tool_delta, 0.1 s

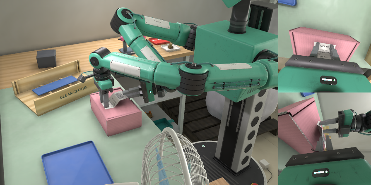R -63 615 1037, -97 17 -16, -17 -99 -4, 10. L -154 637 1008, 0 100 0, -43 1 90, 37. Base. Camera 733, 0 50 86, 100 1 0

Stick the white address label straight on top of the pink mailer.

R500500501500500500505 L501500504500500500501 B500500500
